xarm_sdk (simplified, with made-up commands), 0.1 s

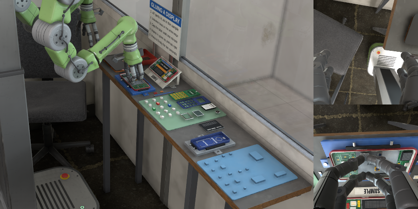R 418 -90 33, 17 0 -99, 1 100 0, 2, tips 18 -9 147, 18 9 147, -18 5 146, -18 -5 146. L 352 314 78, 0 0 -100, 12 -99 0, 126, tips 18 74 147, 18 -74 147, -18 -74 147, -18 74 147. Base. Camera -405 -1746 961, 43 76 -49, 88 -47 5
right.set_servo_cartesian([418.5, -89.7, 32.7, 179.8, 9.7, 179.4])
right.set_gripper_position(13)
right.move_thumb(18.0, -9.1, 146.7)
right.move_index(18.4, 8.8, 146.9)
right.move_middle(-18.4, 4.9, 145.7)
right.move_ring(-18.4, -5.4, 145.7)
left.set_servo_cartesian([352.1, 314.4, 78.2, 179.9, 0.0, 6.7])
left.set_gripper_position(850)
left.move_thumb(18.4, 74.0, 146.6)
left.move_index(18.4, -74.1, 146.5)
left.move_middle(-18.4, -74.1, 146.5)
left.move_ring(-18.4, 74.1, 146.5)
base.move(0.0, 0.0, 0.0)

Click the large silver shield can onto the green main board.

right.set_servo_cartesian([419.5, -89.5, 40.1, 179.9, 9.9, 179.4])
right.set_gripper_position(0)
right.move_thumb(18.0, 7.6, 137.9)
right.move_index(18.4, -14.3, 133.9)
right.move_middle(-18.4, -15.8, 133.9)
right.move_ring(-18.4, 15.3, 133.9)
left.set_servo_cartesian([352.3, 314.1, 78.3, 179.9, 0.0, 6.7])
base.move(0.0, 0.1, 0.0)
